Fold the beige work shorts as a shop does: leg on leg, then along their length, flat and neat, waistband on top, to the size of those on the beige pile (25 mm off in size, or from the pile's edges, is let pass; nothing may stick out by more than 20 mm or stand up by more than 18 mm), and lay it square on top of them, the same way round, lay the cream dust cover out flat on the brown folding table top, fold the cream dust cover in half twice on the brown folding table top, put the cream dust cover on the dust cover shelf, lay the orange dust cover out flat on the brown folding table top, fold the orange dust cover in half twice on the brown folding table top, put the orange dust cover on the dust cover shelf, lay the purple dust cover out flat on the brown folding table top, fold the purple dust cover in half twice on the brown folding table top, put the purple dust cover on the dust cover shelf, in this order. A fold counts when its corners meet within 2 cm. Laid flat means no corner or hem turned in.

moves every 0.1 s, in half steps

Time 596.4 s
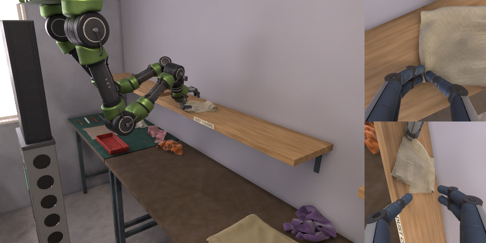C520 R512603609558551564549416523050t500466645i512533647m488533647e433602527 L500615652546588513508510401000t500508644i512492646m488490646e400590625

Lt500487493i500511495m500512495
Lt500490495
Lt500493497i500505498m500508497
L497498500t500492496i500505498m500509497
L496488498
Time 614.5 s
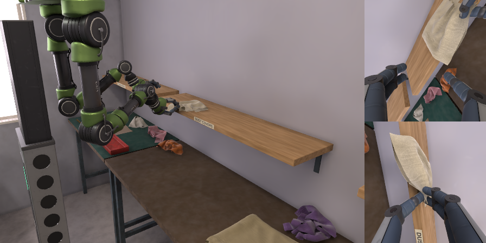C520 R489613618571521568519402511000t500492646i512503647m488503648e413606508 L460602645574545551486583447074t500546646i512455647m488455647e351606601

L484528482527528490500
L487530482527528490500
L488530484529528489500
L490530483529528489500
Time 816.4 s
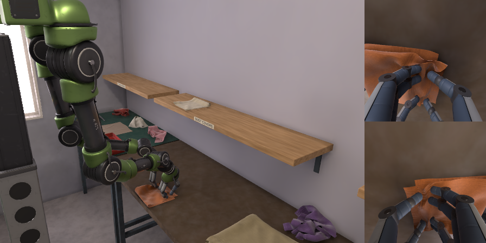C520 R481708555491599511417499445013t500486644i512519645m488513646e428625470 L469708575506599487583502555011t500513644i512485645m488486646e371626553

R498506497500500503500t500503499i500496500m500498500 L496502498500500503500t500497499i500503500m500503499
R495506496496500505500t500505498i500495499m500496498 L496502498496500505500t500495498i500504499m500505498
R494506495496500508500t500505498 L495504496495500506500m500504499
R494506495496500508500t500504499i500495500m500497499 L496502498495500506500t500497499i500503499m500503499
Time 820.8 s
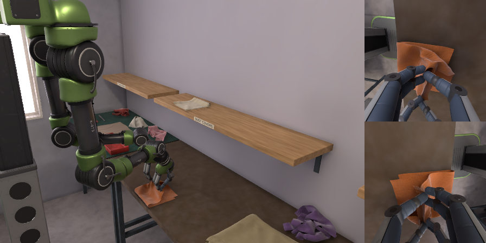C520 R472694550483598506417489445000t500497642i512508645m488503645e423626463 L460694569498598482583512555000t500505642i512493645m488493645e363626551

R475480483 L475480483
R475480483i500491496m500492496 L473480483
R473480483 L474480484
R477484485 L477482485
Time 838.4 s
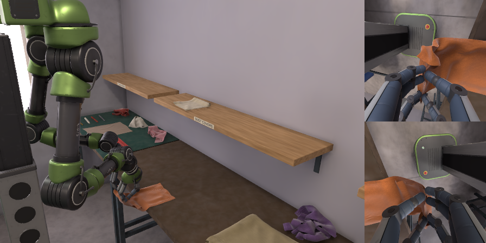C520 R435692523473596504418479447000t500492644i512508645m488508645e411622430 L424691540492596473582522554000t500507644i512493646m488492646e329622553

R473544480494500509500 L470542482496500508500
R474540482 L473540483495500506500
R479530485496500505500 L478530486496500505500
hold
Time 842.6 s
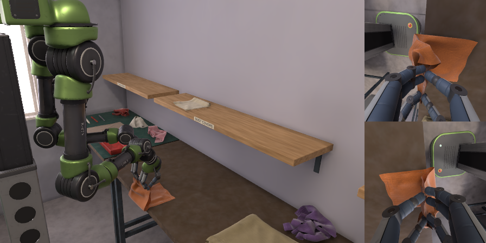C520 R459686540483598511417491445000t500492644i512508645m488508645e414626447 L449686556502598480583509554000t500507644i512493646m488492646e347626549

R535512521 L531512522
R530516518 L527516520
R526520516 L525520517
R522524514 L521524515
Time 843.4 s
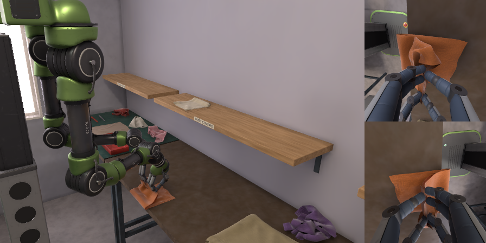C520 R467693545483598511417491445000t500492644i512508645m488508645e418626456 L457693562502598480583509554000t500507644i512493646m488492646e356626550

L506510505
hold
hold
hold
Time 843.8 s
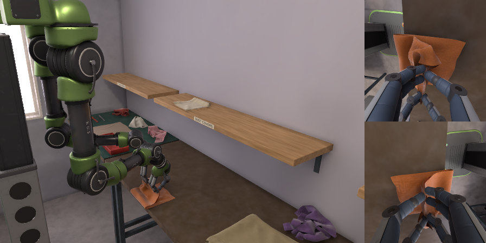C520 R468694546483598511417491445000t500492644i512508645m488508645e419626457 L458694562502598480583509554000t500507644i512493646m488492646e357626550

R506508501 L502508503
R511518505 L510518507
R516526508 L515526511
R516528508 L517528513
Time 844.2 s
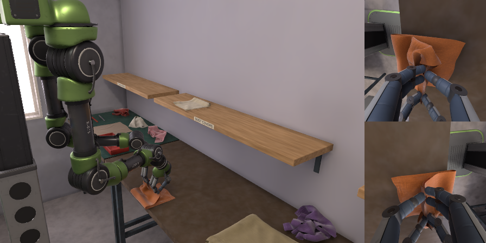C520 R470696547483598511417491445000t500492644i512508645m488508645e420626458 L459696563502598480583509554000t500507644i512493646m488492646e359626550

R517528507 L517528513
R517528507 L514528509
R515526507 L510526507
R511524505 L507524507
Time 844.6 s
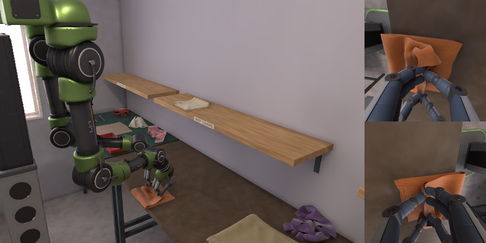C520 R472701548483598511417491445000t500492644i512508645m488508645e422626461 L462700565502598480583509554000t500507644i512493646m488492646e363626551

R510522503 L505524506
R508522501 L505522506
R507522503 L505522506
R506520501 L506518505
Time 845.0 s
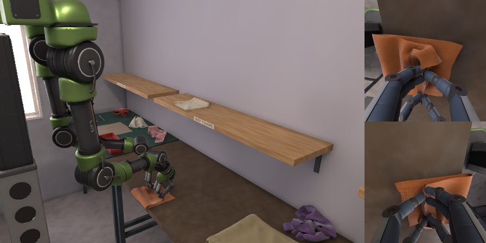C520 R474704549483598511417491445000t500492644i512508645m488508645e423626463 L463704566502598480583509554000t500507644i512492646m488492646e365626551

R504514499 L502514503
hold
hold
hold
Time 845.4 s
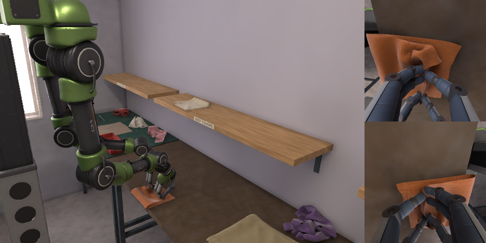C520 R475705550483598511417492445000t500492644i512508645m488508646e424626464 L464705566503598480583509555000t500507644i512492646m488492646e366626552

R498506497 L496504501
hold
hold
R496500495503500493500 L497496500505500494500
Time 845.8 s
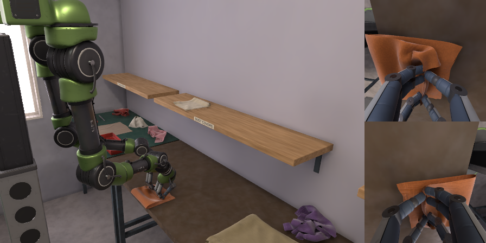C520 R475706550483598511417492445000t500492644i512507645m488508646e424626464 L464706566503598480583509555000t500507644i512492646m488492646e366626552

R495494494508500487500 L497490500509500486500
R495490494511500482500 L494486499513500481500
R495488494515500479500 L493484497514498478500
R496488495517500475500 L493486497518498474500
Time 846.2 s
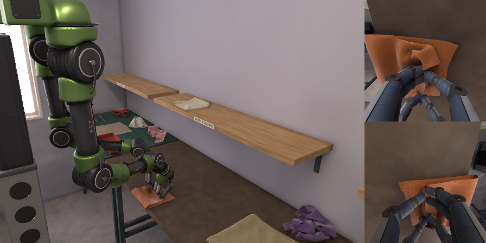C520 R474704549491598516416501445000t500492644i512508645m488508646e421626460 L464704566511598485584499555000t500507644i512492646m488492646e361626551

R496488495520500470500 L494488499520500470500
R498490494523500466500 L494490499523500466500
R496490495523500464500 L496490498524500465500
R496492495523500464500 L494492499523500464500
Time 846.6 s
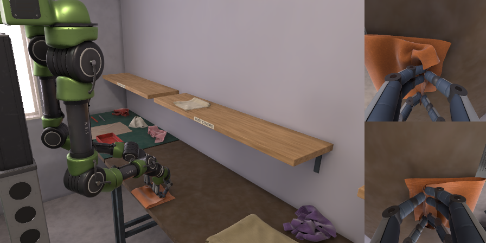C520 R475703550507596527418521447000t500492644i512508645m488508646e417626453 L464703567527596496581479554000t500507644i512492646m488492646e353626549

R496492495523500466500 L493492497523502466500
R495494496517498475500 L493494497516502474500
hold
hold
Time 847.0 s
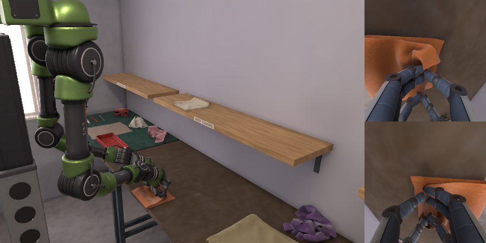C520 R475701550521591536423538449000t500492644i512508645m488508646e415626448 L464702566541591505577462551000t500507644i512493645m488492646e347626549

L497500500
L497500500502500499500
hold
hold
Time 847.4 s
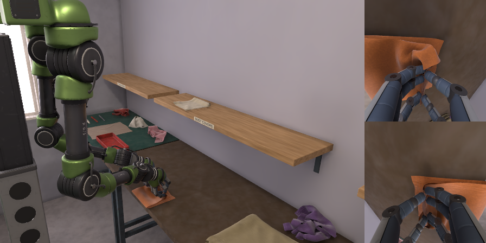C520 R475701550522591536423539449000t500492644i512508645m488508646e415626448 L464702566542590506577461551000t500507644i512493645m488492646e347626549

hold
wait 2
R499506496 L497504500
R499512496 L496510501
R498514494 L494512499
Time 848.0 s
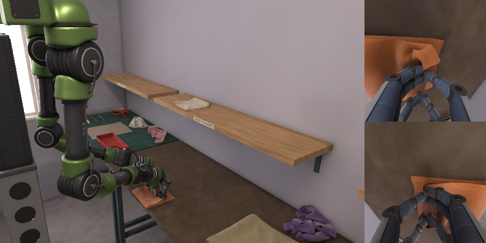C520 R475702550522591536423539449000t500492644i512508645m488508646e415626448 L464702566542590506577461551000t500507644i512493645m488492646e347626550

R495514494 L492512499
R493512490 L490512497
R493512490 L489512495
hold
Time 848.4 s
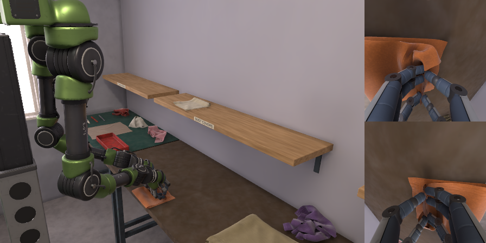C520 R474704549522590537423539449000t500492644i512508645m488508646e415626448 L463704566542590506577461551000t500507644i512493645m488492646e347626550

hold
hold
hold
R503500498497502502500 L501498504498500504500
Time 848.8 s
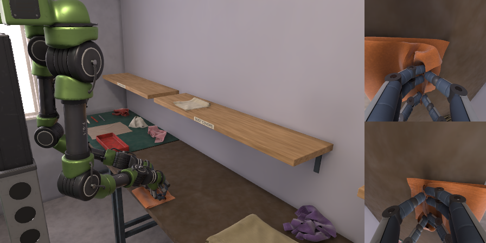C520 R474705549522591537423539449000t500492644i512508645m488508646e415626448 L463705566542590506577461551000t500507644i512493645m488492646e347626550

R507498500496502505500t500506497i500496498m500496498 L505498506496500508500t500494497i500504498m500506497
R512496503493500507500t500494500i500506500m500506500 L510496510494500509500t500506500i500494500m500495500
R514496505493500510500t500485502i500514501m500513501 L511496512493500510500t500516501i500486501m500487500
R513494508493500510500t500484502i500515501m500515501 L513494511493500510500t500517502i500484501m500485501
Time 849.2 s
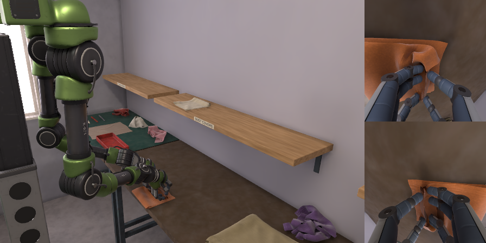C520 R476704549518593533421534448016t500483645i512516646m488516646e416626450 L464704567538593503579466552015t500516644i512485646m488485646e349626549

R511492509493500510500m500510501 L513492508493500510500i500489501m500489501
R509484509494500512500i500505501 L512484506494498512500t500505501
R506476505492500513500t500499500 L508476504492500513500
R505468504491500514500 L505468504491500514500
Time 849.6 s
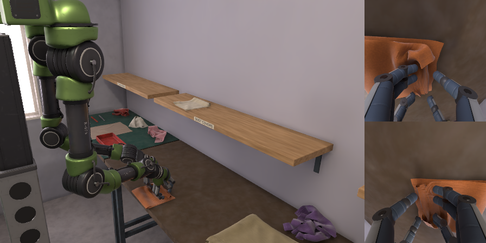C520 R477702550512595530419527447031t500476645i512523647m488523647e417626452 L466702568532595499580474553030t500524646i512477646m488477647e353626549

R502466503491500514500 L504464502491500514500
R502466503491500514500 L503464500491500514500
R501466502491500514500 L503466500491500514500
L500476500
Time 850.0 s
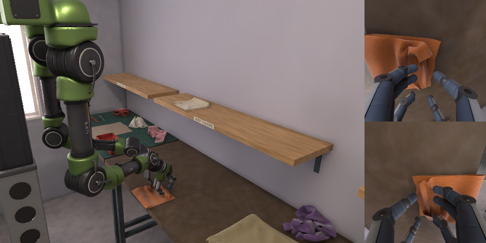C520 R478697551505597525418518446030t500476645i512523647m488523647e418626454 L466697569524597494582483555030t500524646i512477646m488477647e355626550

R500484500 L500484500
hold
hold
L499498498
hold
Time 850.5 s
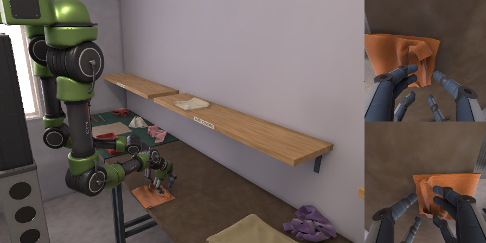C520 R478696551503597524417516446030t500476645i512523647m488523647e418626455 L466696569523597493582484555030t500524646i512477646m488477647e356626550

R498500501498500501500 Lt500504500i500496500m500496500
R500502503493500510500 L498498497504500495500t500512500i500487500m500487500
R501502504487500519500 L498494497506500491500t500514500i500486500m500486500
R499504506483500527500 L496494495509500486500i500489500m500489500
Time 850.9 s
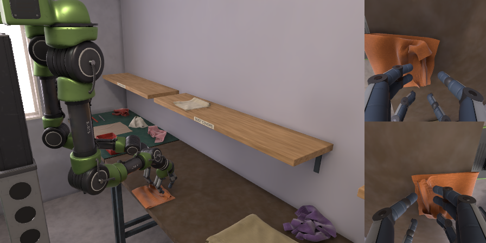C520 R478696551498598520417509446030t500476645i512523647m488523647e419626457 L467695569525597495582481554053t500536646i512466647m488466647e355626550

R500504507479500532500 L498492494511500485500
R500506507477498534500 L497494492511500485500
R500504507477498534500 L497492492511500485500
R500504507476498532500 L497492492511500485500
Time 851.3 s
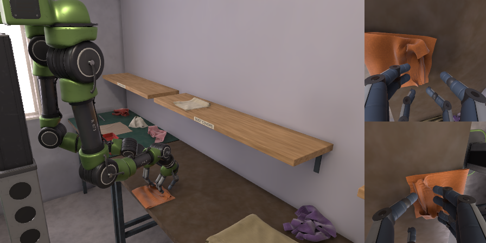C520 R477698552480598508417487446030t500476645i512523647m488523647e425626466 L467694568533594501580471553059t500539646i512462646m488462647e351626549

R499504508478500531500 L497492492511500485500
R499506506476500532500 L498492494511500485500
R499506506478500531500 L497494492510500483500
R500510503485500523500 L497500492509500486500
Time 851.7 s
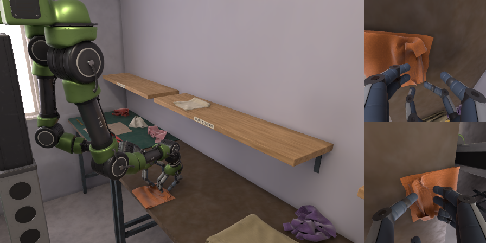C520 R477699553464593496421467448030t500476645i512523647m488523647e433624476 L466693567541591506577462551060t500539646i512462646m488462647e348626549

R498514501 L497508492507502490500
R499520498 L497512492504502492500
R499522498 L495516494504500495500
R499522498 L494516495504500495500
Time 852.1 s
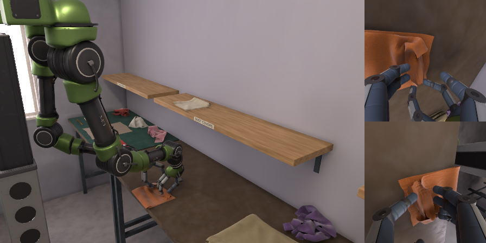C520 R477702553460591494422463449030t500476645i512523647m488523647e436622480 L466695566545589509575457550060t500539646i512462646m488462647e346625550

R499522498 L495518494504500495500
R499522498 L495518494504500495500
R499522498 L496518495504500495500
R502516499 L498514497
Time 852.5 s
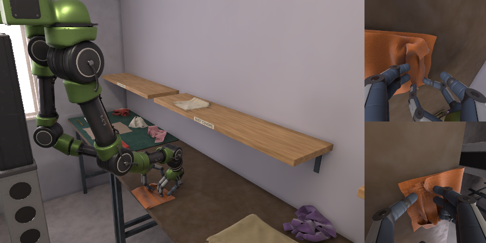C520 R477705553460591494422463449030t500476645i512523647m488523647e436622481 L466698566547588510574454549060t500539646i512462646m488462647e346625550

R507508500 L498510497
R510502497 L499506498500500497500
R512502496t500498501 L499506498
R513502498t500497501 L499506498
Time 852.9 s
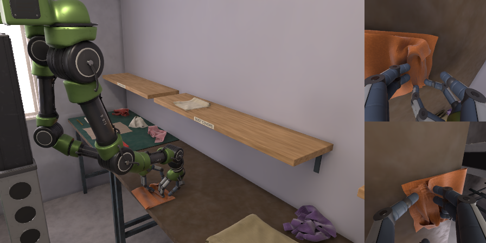C520 R479706553460592495422463449028t500478645i512523647m488523647e437622481 L466699566548587511574453549060t500539646i512462646m488462647e346625550

R513502498 L500504497
R512500499t500496501 L500504497
R510500497 L502504499
R508500497t500495502 L504504505
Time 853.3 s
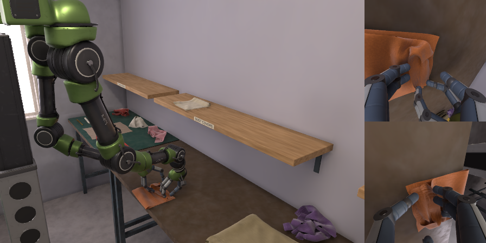C520 R481706553460591495422463449028t500478645i512523647m488523647e439621482 L466700565548587511574453549060t500539646i512462646m488462647e347626550

Rt500494502 L505502514
L506502518
L507502520
Rt500494501 L507502520
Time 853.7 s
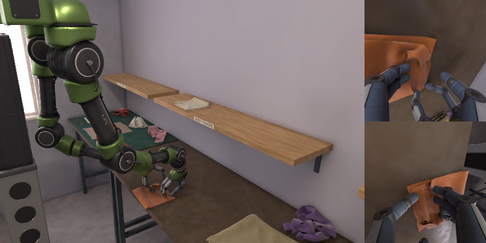C520 R481706553460592495422463449029t500478645i512523647m488523647e439621482 L467701568548587511574453549060t500539646i512462646m488462647e348626550

L508500521
Rt500493501 L506500523
L506500523
L506500523
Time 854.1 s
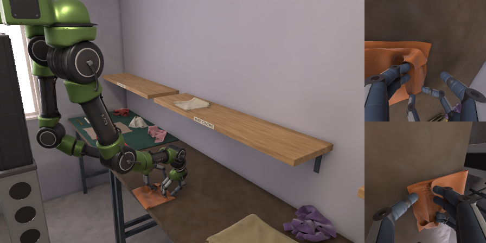C520 R481706553460592495422463449030t500477645i512523647m488523647e439621482 L468701572548587510574453549060t500539646i512462646m488462647e349626549

L508500521
Rt500493502 L508500521
L508500521
L508500524
